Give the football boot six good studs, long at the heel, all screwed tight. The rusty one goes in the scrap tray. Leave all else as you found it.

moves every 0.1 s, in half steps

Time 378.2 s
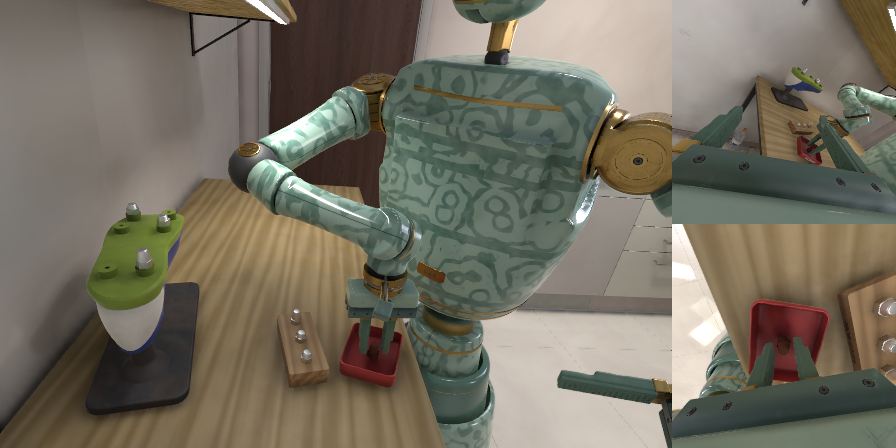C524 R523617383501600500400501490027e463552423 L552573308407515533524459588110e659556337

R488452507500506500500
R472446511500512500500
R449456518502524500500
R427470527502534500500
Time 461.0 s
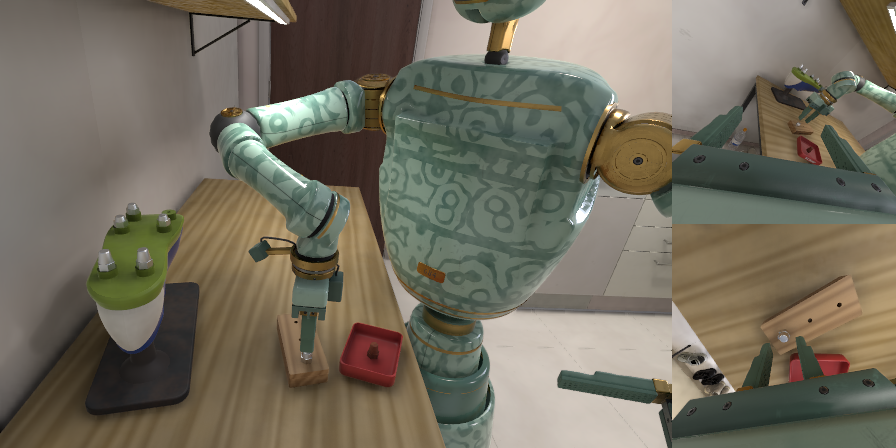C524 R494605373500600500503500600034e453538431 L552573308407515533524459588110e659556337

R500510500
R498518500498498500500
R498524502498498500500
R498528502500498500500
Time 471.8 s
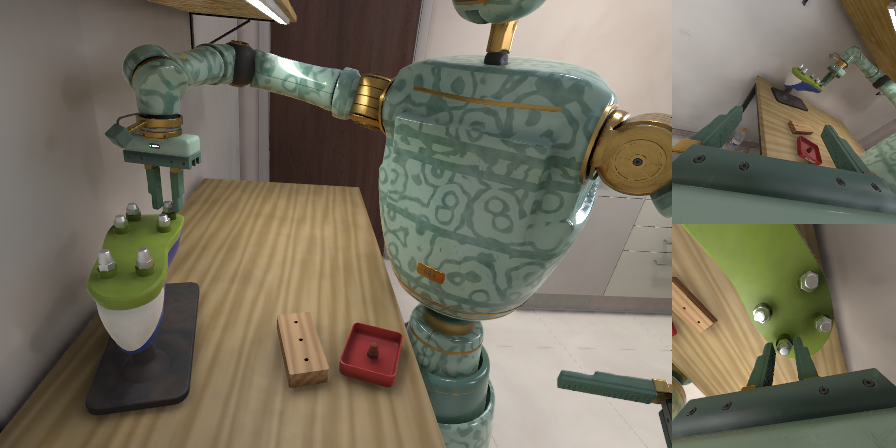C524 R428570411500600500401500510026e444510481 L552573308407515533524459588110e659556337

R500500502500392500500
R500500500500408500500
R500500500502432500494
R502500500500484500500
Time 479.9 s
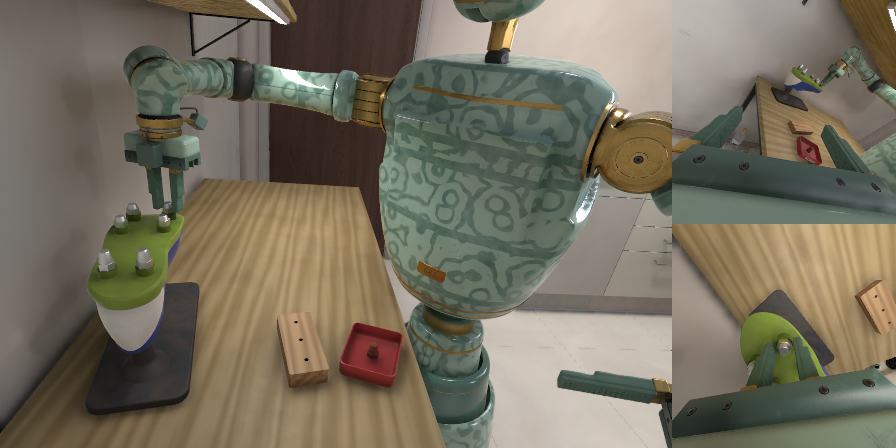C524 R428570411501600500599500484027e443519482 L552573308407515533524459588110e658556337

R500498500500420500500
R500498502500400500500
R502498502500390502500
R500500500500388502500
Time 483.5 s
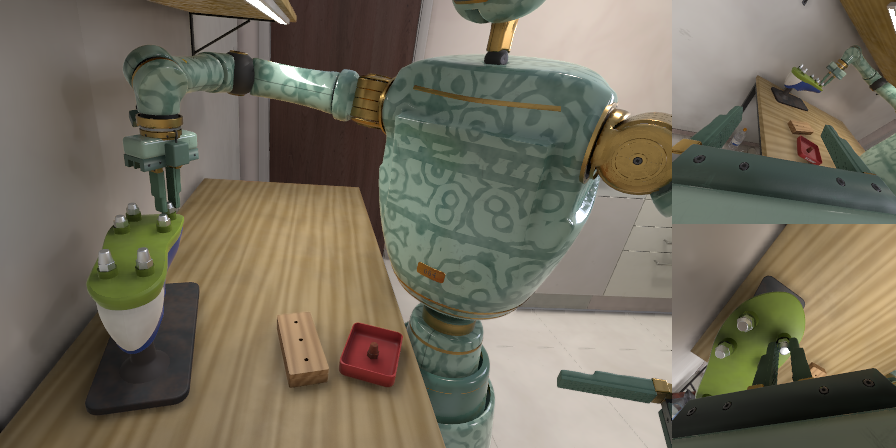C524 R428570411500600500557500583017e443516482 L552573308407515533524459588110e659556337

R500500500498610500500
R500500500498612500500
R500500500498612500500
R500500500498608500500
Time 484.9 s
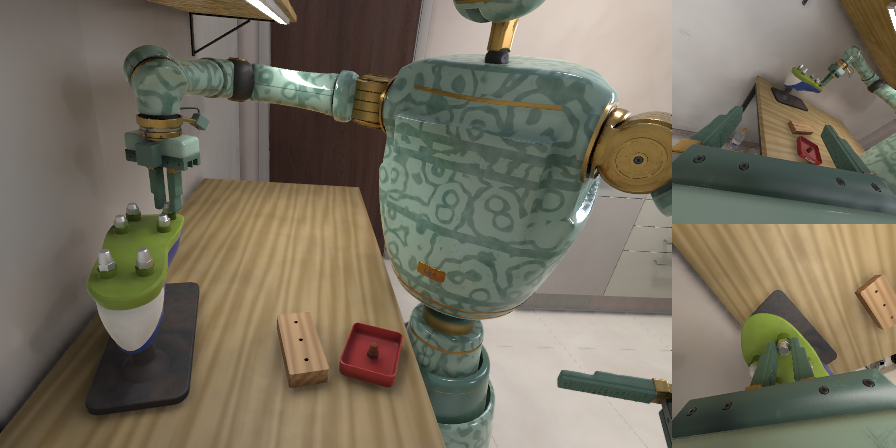C524 R428570411500600500596500473020e443519482 L552573308407515533524459588110e659556337

R500500500500420500500
R500498502500400500500
R500498502500390500500e502482504
R500500500500390502500
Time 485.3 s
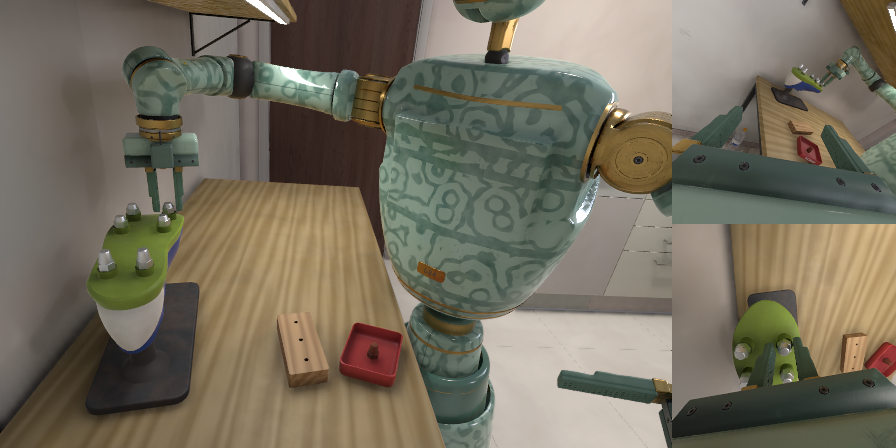C524 R428570411501600500589499546026e443517482 L552573308407515533524459588110e659556337

R502500500500390502500
R502500500502388500500
R500498500502388500500
R500498500500390500500
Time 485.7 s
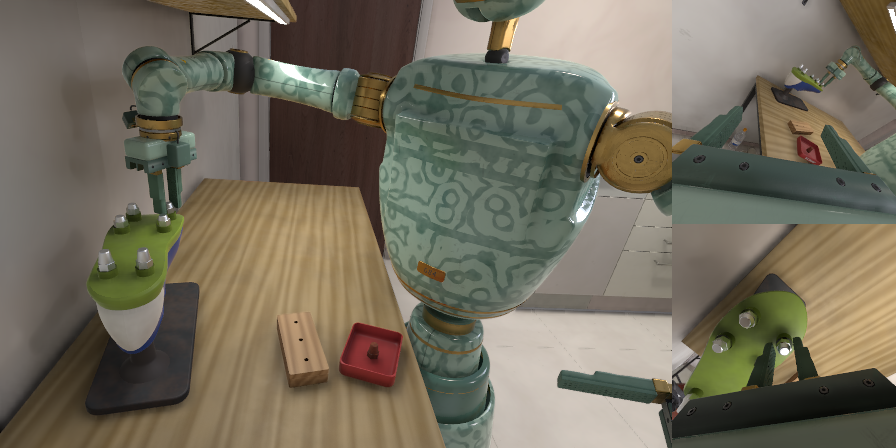C524 R428570411500600500528499596026e443515482 L552573308407515533524459588110e658556337

R502498500500388500500
R500498500500388500500
R500500500500390502500
R500500500500390502500
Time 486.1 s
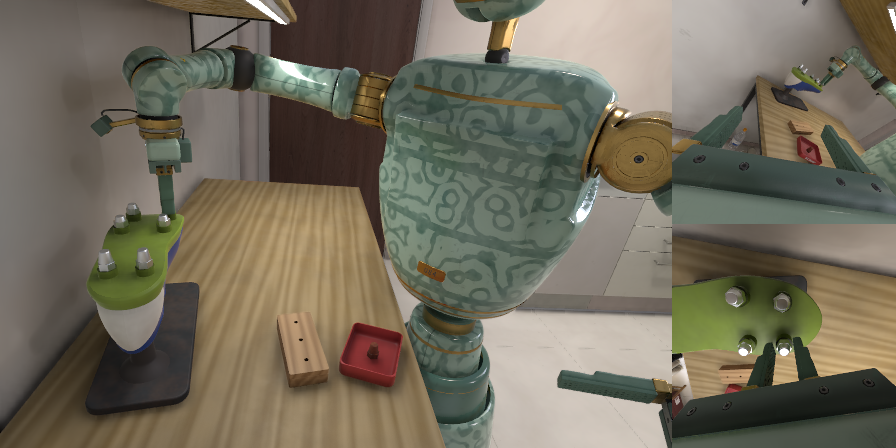C524 R428570411500600500448500586026e443513482 L552573308407515533524459588110e658556337

R502498502502388500500
R502498502502388500500e502484498 Le500502500
R500498500500390500500
R500498500500390500500
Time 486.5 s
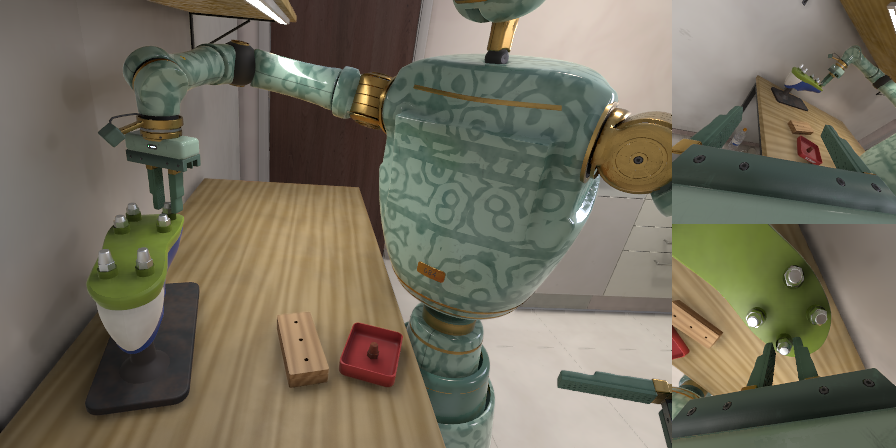C524 R428570411500600500402500520026e444510481 L552573308407515533524459588110e658556337

R500500500500390500500
R500500500502392500500
R500500502502408500500
R500498500500432500494
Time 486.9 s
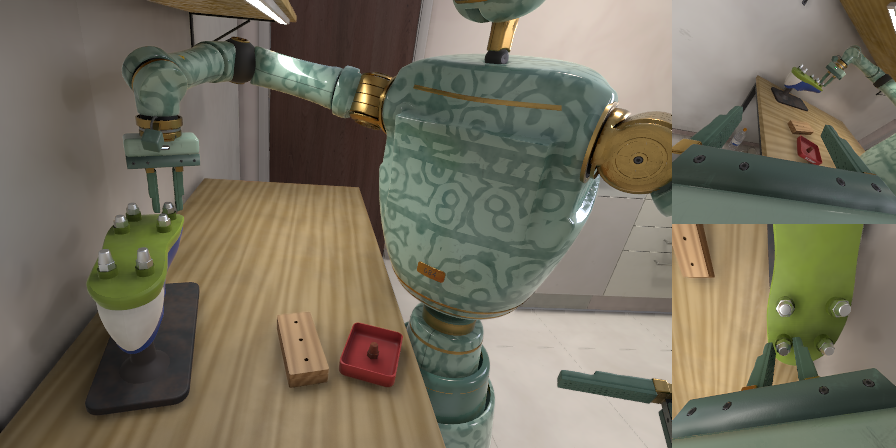C524 R428570411500600500416501447026e444509481 L552573308407515533524459588110e658556337

R502498500500484500500
R502498502500536500494
R500500500498578500494
R500500500498602500500
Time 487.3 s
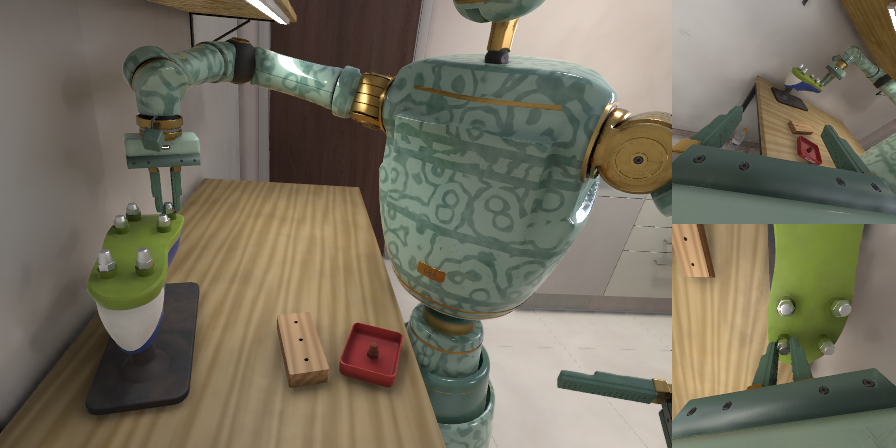C524 R428570411500600500408500461017e444510481 L552573308407515533524459588110e658556337

R500500502498610500494e498504500
R500500502500610500500
R500500502500612500500
R500500502498612500500
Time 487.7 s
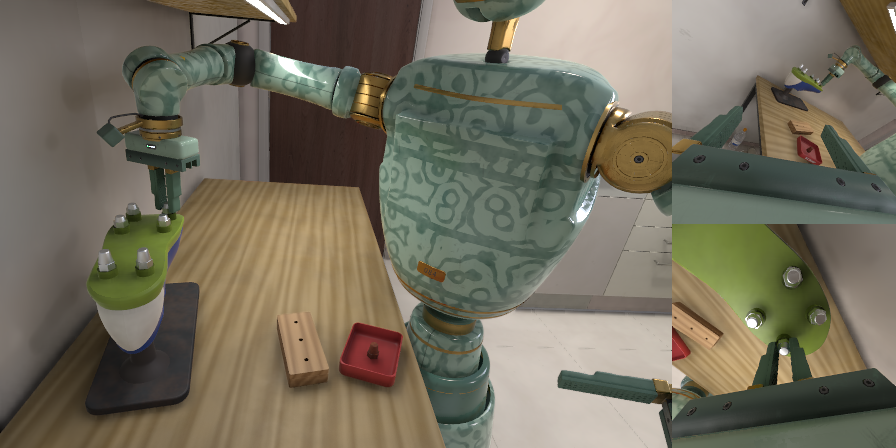C524 R428570411500600500409500541017e444511481 L552573308407515533524459588110e658556337

R500500502498610500500
R500500502498612500500
R502500502498612500500
R502500502498610500500e500502502
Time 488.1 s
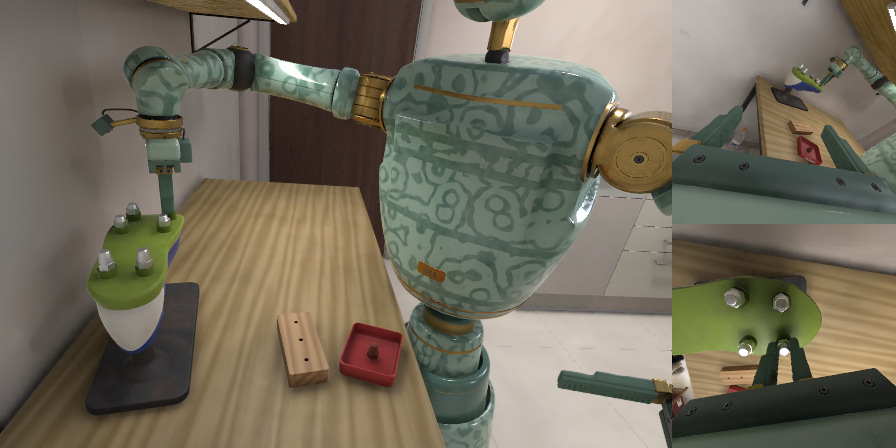C524 R428570411500600500468500595017e443514482 L552573308407515533524459588110e658556337

R502500500498610498500
R502500500500610498500
R502500500500612498500
R502500500498612500500
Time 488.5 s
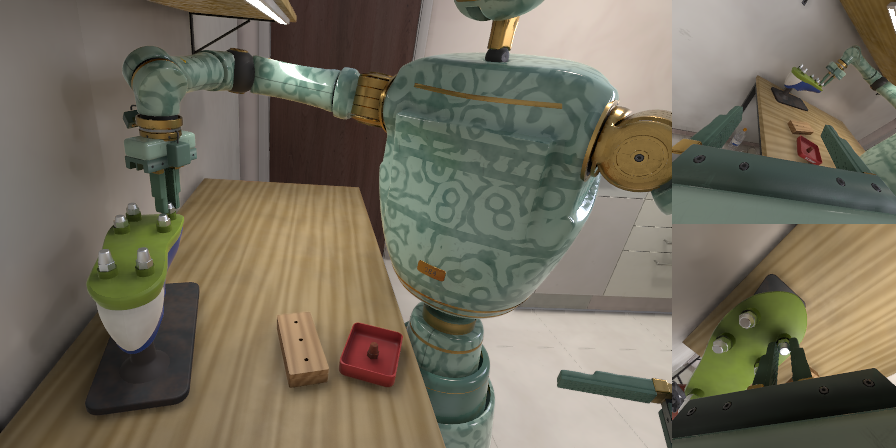C524 R428570411500600501548499588017e443515482 L552573308407515533524459588110e658556337

R502500500498612500500
R502500500498612500500
R500500500498610500500
R500500500498606500500
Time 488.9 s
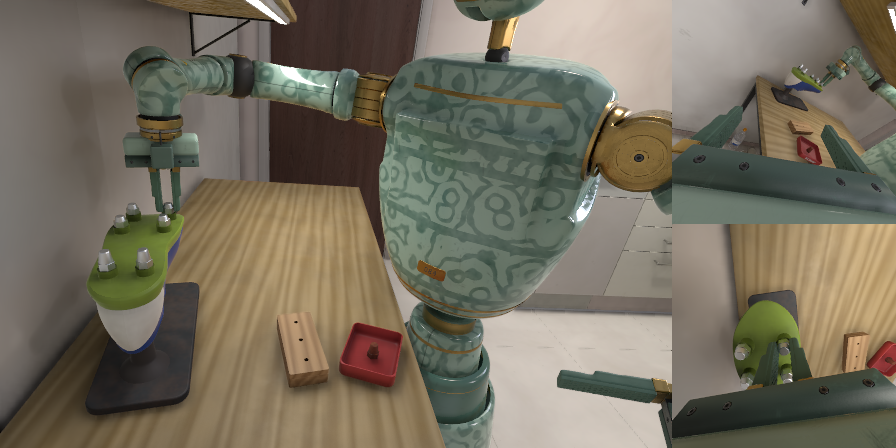C524 R428570411500600501594500534017e443518482 L552573308407515533524459588110e658556337

R500500500498592500500
R500500500498572500500
R500500500498542500500e500498504
hold
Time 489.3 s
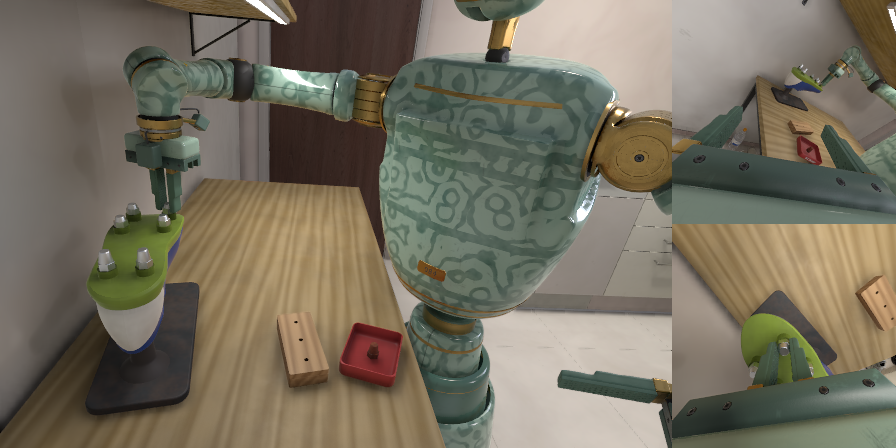C524 R428570411500600501597500474017e443519481 L552573308407515533524459588110e658556337

hold
hold
R500500500500474500510
R500500500500446500509
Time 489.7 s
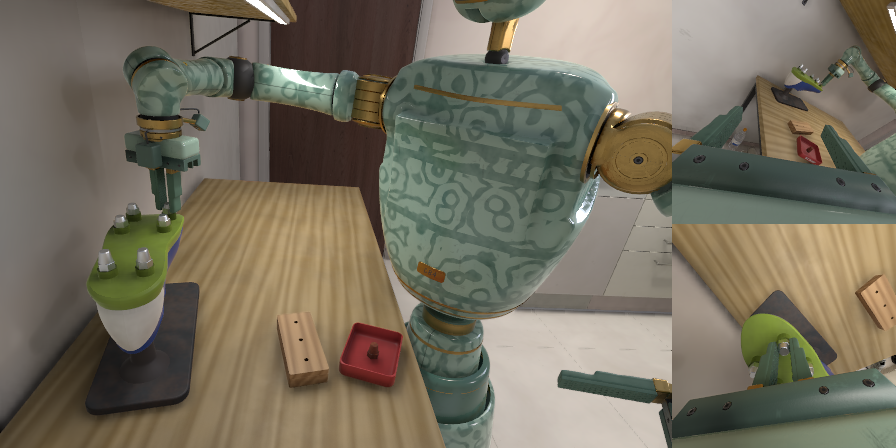C524 R428570411500600501598500478026e443518482 L552573308407515533524459588110e659556337

R500500500500422500500
R500500500500402500500
R500498500500392500500
R500498500500392500500
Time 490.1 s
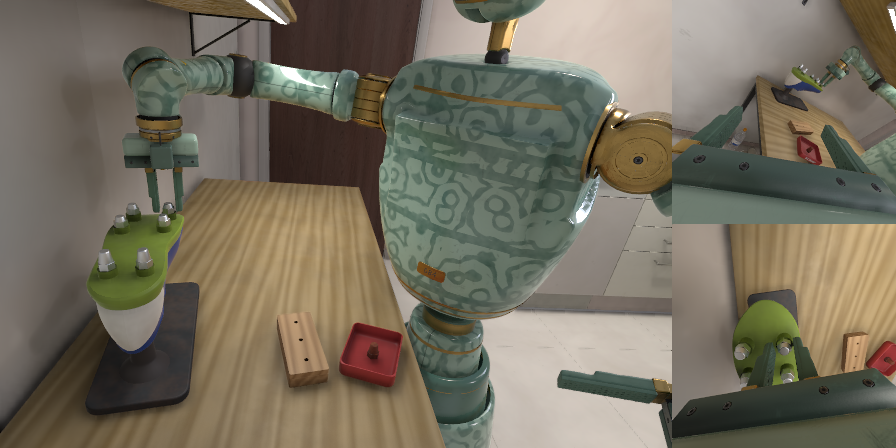C524 R428570411501600500590499544026e443517482 L552573308407515533524459588110e658556337

R500498500500392502500
R500500502500390502500
R502500502500390500500
R500498500502394500500
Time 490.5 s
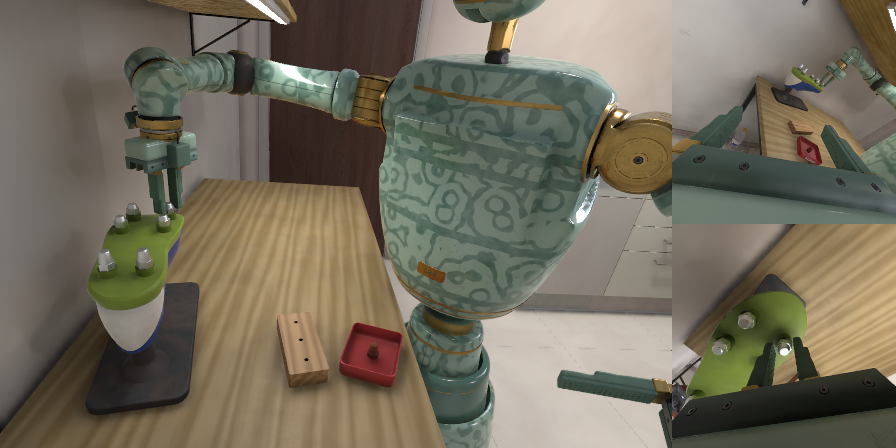C524 R428571411500600500540500592026e443515482 L552573308407515533524459588110e658556337

R500498500500408500500
R500500500500434500494e502486502
R500498502500482500500
R500498500500530500494
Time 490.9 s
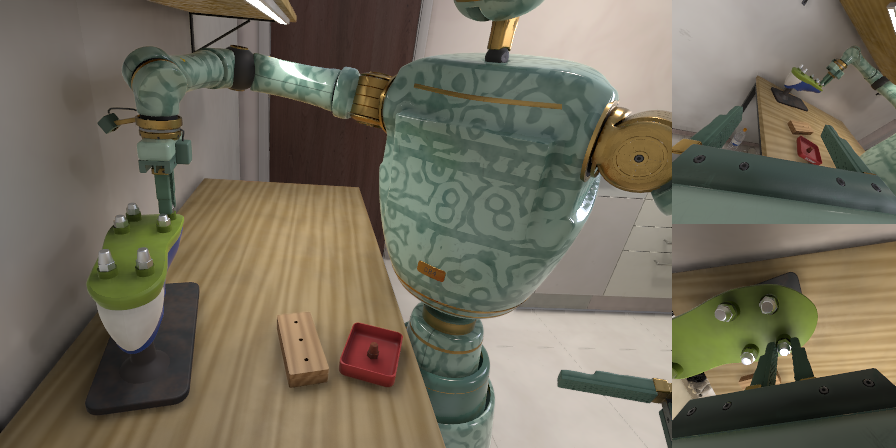C524 R428570411500600500485500599020e443513482 L552573308407515533524460588110e658556337

R502500500500568500500
R502500502500590500494
R502500502500596500500
R502500500498596500500
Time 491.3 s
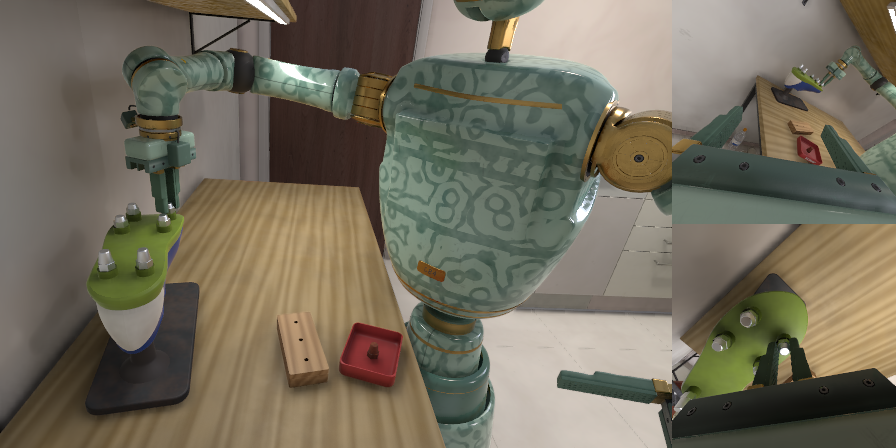C524 R428570411500600500543499590017e443515482 L552573308407515533524459588110e658556337

R502500500498598500500
R500500500498596500500
R500500500498586500500
R500500500498572500500
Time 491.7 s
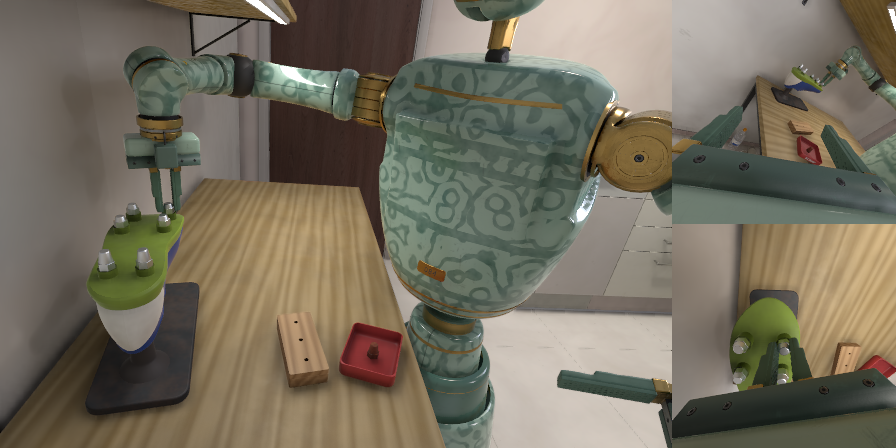C524 R428570411500600500590500543017e443517482 L552573308407515533524459588110e658556337

R500500500500556500500
R500500500500540500500
R500500500498526500500
hold
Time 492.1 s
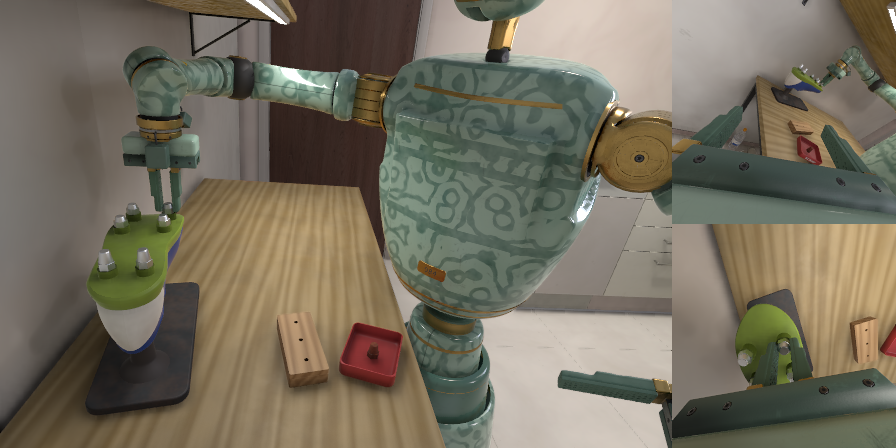C524 R428570411500600501599500516018e443518482 L552573308407515533524459588110e658556337

R500500502500504500500
hold
hold
R500500502500504500517
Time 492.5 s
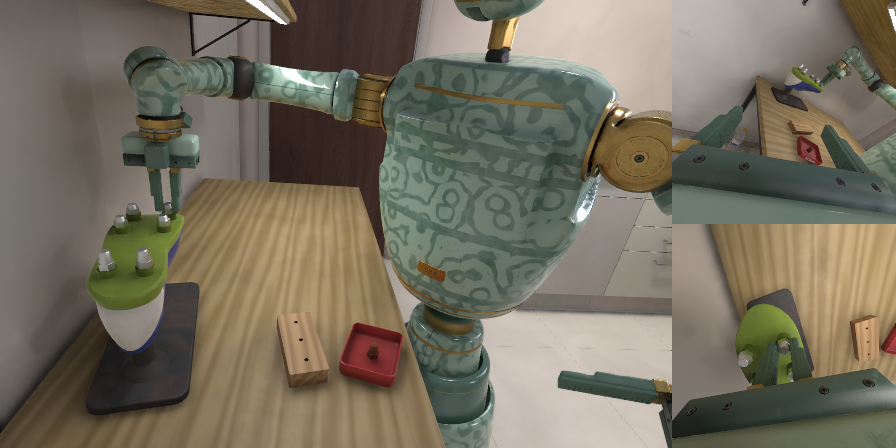C524 R428570411500600500599500514017e443518482 L552573308407515533524459588110e658556337

hold
hold
hold
hold
R502494500
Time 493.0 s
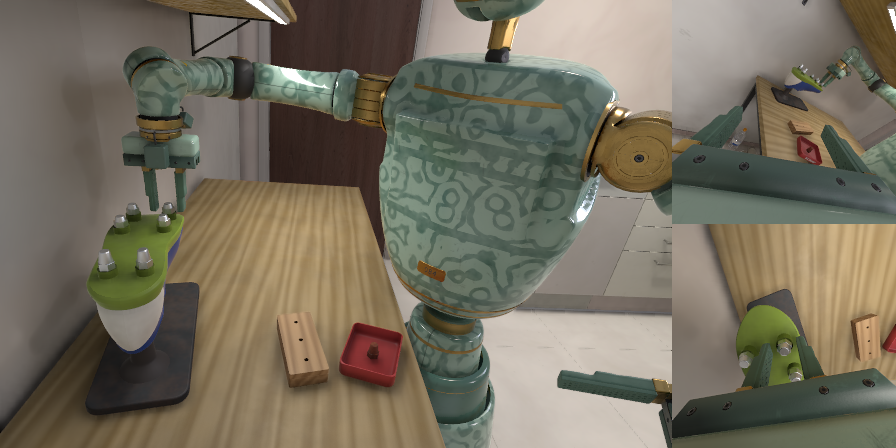C524 R428570411500600500599500513034e443518482 L552573308407515533524459588110e658556337

R502488500
R504474496498498502500
R508462490496500504500
R521460471488500509500e500484494
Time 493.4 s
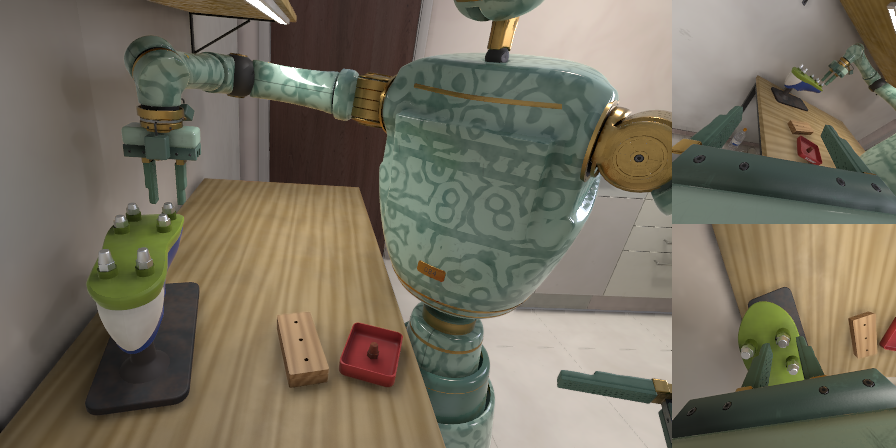C524 R429565410499600499599501513034e443517482 L552573308407515533524459588110e658556337

R538466448481500515540e500486490
R555480426475500523540
R564488411469500527540
R562494417469500525540
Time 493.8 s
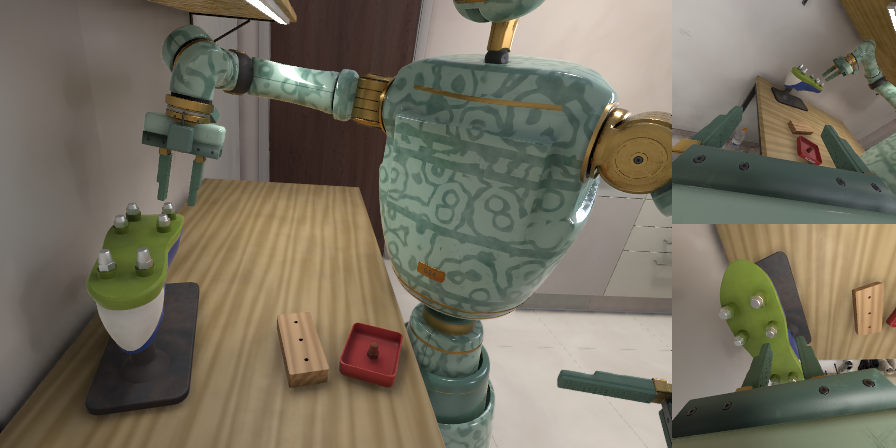C524 R439561396483597482598519511034e442516477 L552573308407515533524459588110e658556337

R553496430473498521540
R536498454481498513540
R519498477490500506540
R506498492496500502536
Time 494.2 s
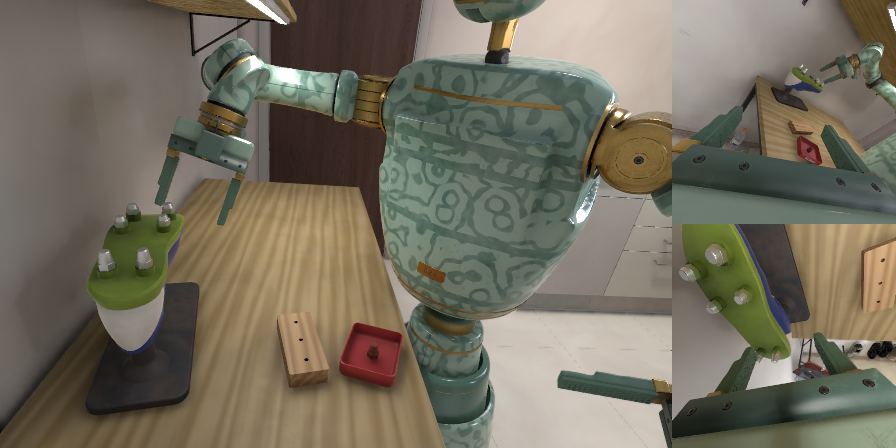C524 R447560385473591469595531508096e442517471 L552573308407515533524459588110e658556337

hold
hold
R500500502
hold
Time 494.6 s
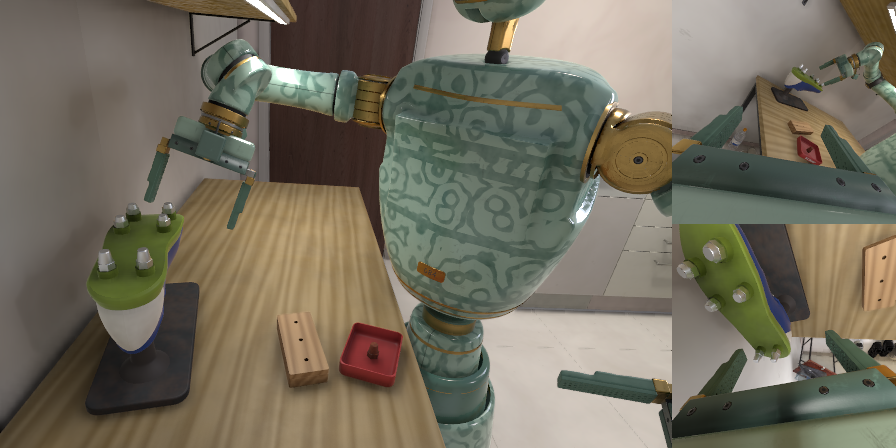C524 R447560385473591468595531508110e442517471 L552573308407515533524459588110e658556337

hold
hold
hold
hold
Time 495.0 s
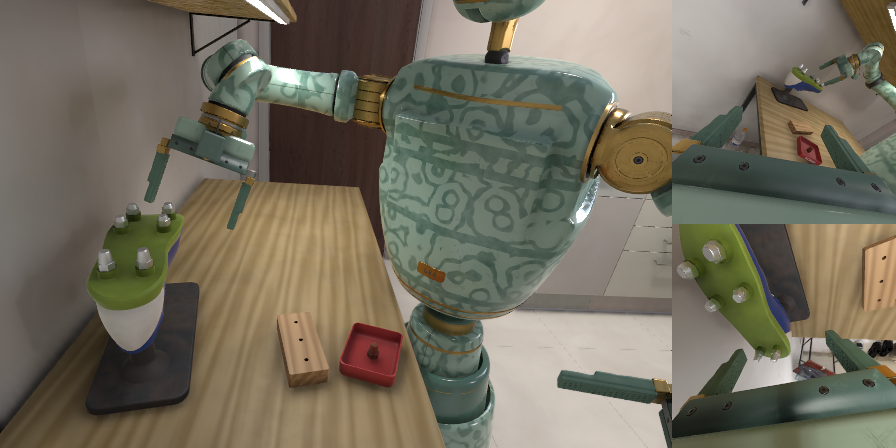C524 R447560385473591468595531508110e442517471 L552573308407515533524459588110e658556337

done
